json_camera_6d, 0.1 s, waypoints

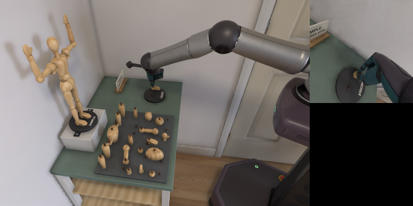R -9 -103 1124, 4 73 68, 18 -68 71, 0, tips 15 38 124, 16 56 126, 7 44 66, -10 41 59, -22 41 54. Camera 745, -1 -74 -67
{"arm": {"position": [-0.009, -0.103, 1.124], "rotation": [-0.982, -0.093, 0.162, 0.182, -0.676, 0.714], "gripper": 0.000, "thumb": [0.015, 0.038, 0.124], "index": [0.016, 0.056, 0.126], "middle": [0.007, 0.044, 0.066], "ring": [-0.010, 0.041, 0.059], "little": [-0.022, 0.041, 0.054]}}

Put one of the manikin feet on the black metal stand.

{"arm": {"position": [-0.010, -0.092, 1.133], "rotation": [-0.982, -0.094, 0.162, 0.182, -0.676, 0.714], "gripper": 0.000, "thumb": [0.016, 0.044, 0.123], "index": [0.017, 0.050, 0.124], "middle": [0.006, 0.044, 0.067], "ring": [-0.010, 0.042, 0.059], "little": [-0.021, 0.040, 0.054]}}
